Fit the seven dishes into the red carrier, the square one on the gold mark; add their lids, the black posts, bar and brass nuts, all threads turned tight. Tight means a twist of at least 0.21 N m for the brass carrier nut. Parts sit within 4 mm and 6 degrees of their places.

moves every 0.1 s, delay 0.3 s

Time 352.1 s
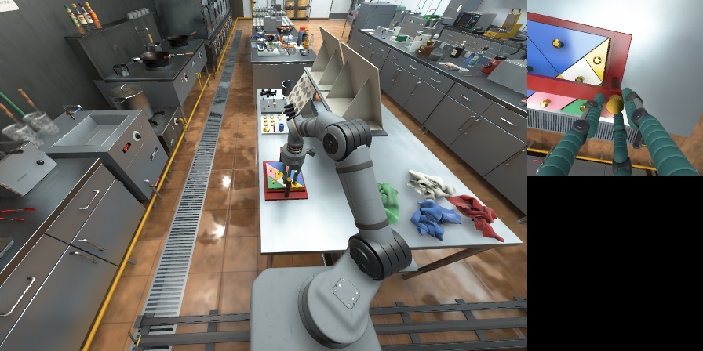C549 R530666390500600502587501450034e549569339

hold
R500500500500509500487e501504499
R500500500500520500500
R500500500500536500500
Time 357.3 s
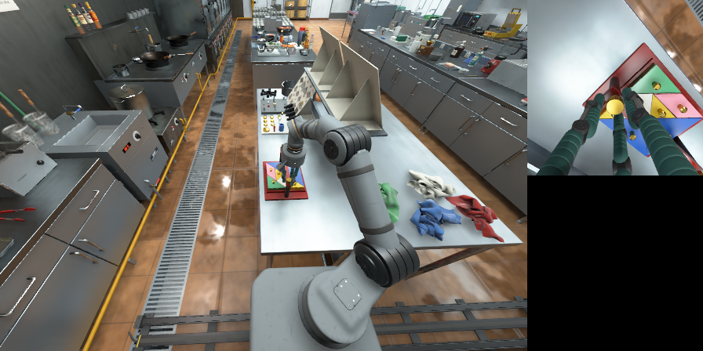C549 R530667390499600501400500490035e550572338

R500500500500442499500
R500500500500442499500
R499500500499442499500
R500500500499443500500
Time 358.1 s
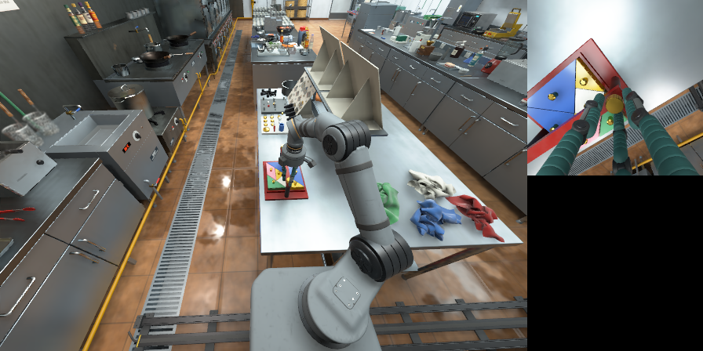C549 R530667390500600501525501403035e549570339

R500500500500466500500
R500500500500481500500
hold
hold
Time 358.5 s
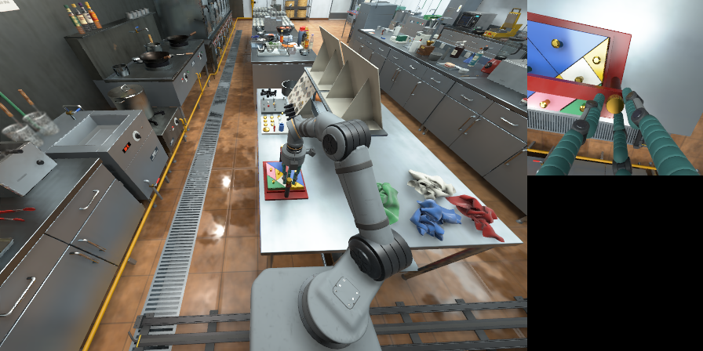C549 R530667390500600501586500450035e549569339

hold
R500500500500509500487
R500500500500520500500
R500500500500536500500
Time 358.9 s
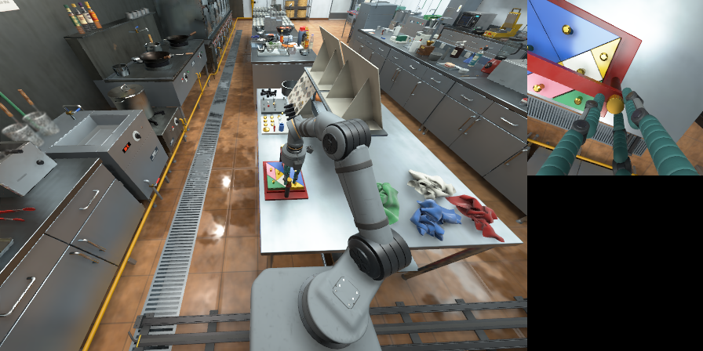C549 R530667390500600501594500465035e549569339

R500500500500550500500e501503499
R500500500500557501500
R500500500500558501500
R500500500500558500492
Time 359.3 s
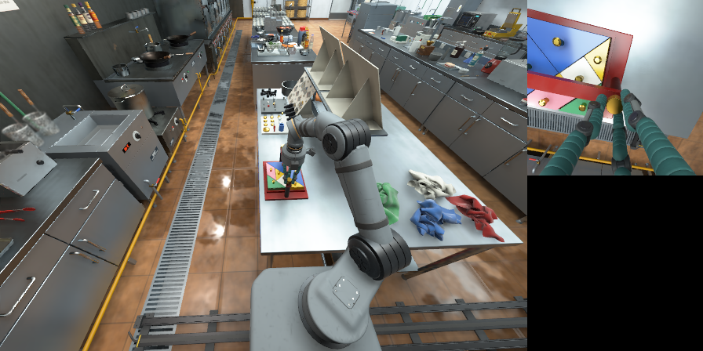C549 R530667390500600501579501439027e549569339

R500500500500558500500e501504499
R500500500500558500500
R500500500500558500500
R500500500500558501500
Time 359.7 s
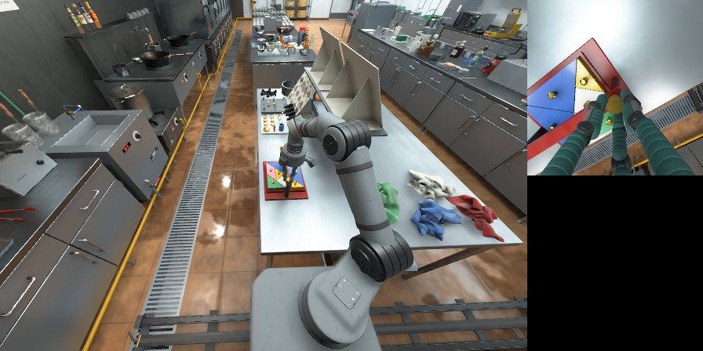C549 R530667390500600501507501400026e549570339

R500500500501558500500
R500500500501558500500e501504498
R500500500500558501500
R500500500500558501500
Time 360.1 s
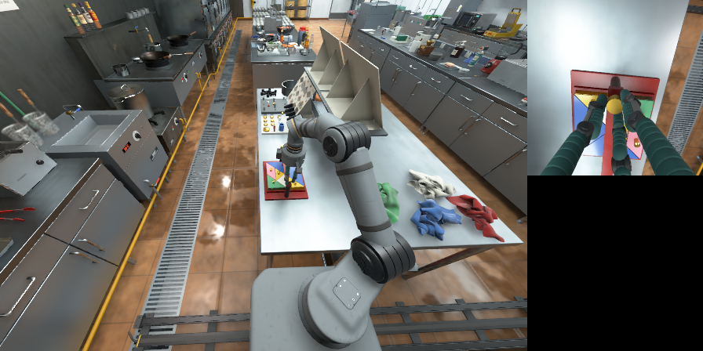C549 R530667390500600501429501430026e550571339

R500500500501558500500
R500500500501558500500
R500500500500558500500e501504499
R500500500500558500500
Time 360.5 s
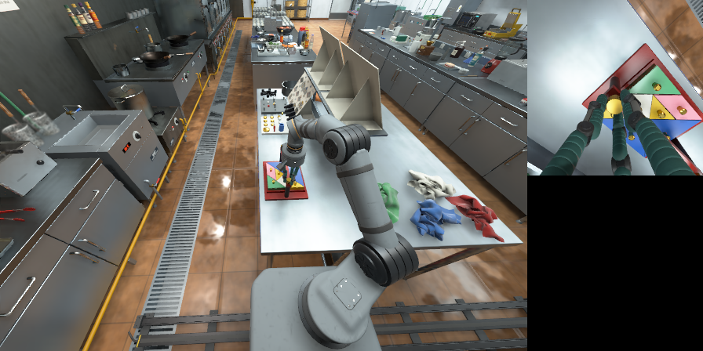C549 R530667390500600501400500509026e550572339

R500500500501558501500
R500500500501557500500
R500500500500558500500e501506499
R500500500500558500500
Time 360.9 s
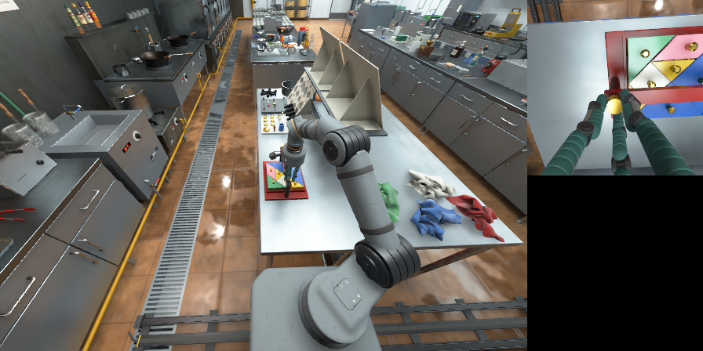C549 R530667390500600501442499582026e550573338

R500500500500558500500
R500500500500558500500
R500500500501556500500
R500500500501547500500
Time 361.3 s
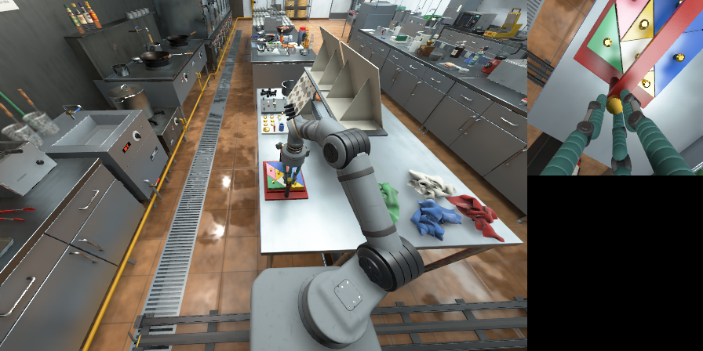C549 R530667390500600501524499597026e551575338

R500500500500534500500
R500500500500519500500
hold
hold
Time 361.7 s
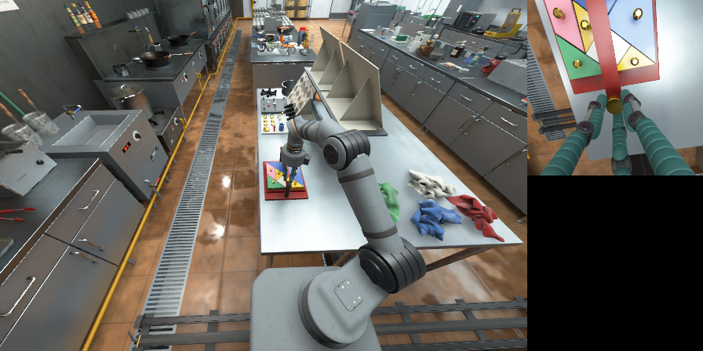C549 R530667390500600501586499551026e551576337

hold
R500500500500491500510
R500500500500480500508e501501498
R500500500500464500500
